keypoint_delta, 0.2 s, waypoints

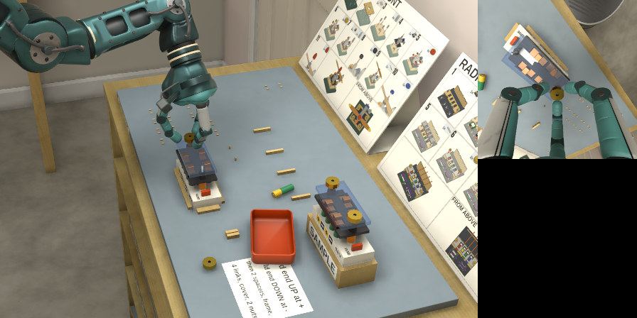R -77 798 1123, -1 100 1, -57 -1 82, 31, tips 0 -24 153, 20 12 153, -21 12 153. Base. Camera 1737, 1 61 80, 100 -2 0

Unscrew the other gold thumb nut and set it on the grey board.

R500499500480500488522500514t500500500i500500500m500500500 B500500500
